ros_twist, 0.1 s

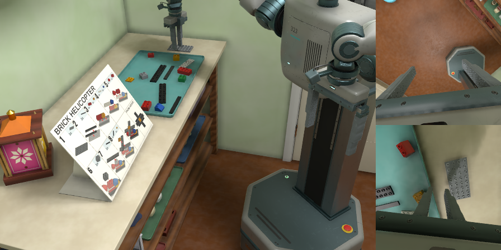R 188 -815 852, 0 0 -100, -94 -35 0, 33. L 380 356 1106, 0 0 -100, 0 -100 0, 128. Base. Camera 1078 884 1757, -38 -71 -60, -86 51 -5

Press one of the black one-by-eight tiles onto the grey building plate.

right_twist: {linear: {x: 0.084, y: 0.091, z: 0.016}, angular: {x: -0.07, y: 0.01, z: -0.70}}
right_gripper: {position: 0.026}
left_twist: {linear: {x: 0.000, y: 0.000, z: 0.000}, angular: {x: 0.00, y: 0.00, z: 0.00}}
left_gripper: {position: 0.128}
cmd_vel: {linear: {x: 0.000, y: 0.000}, angular: {z: 0.00}}
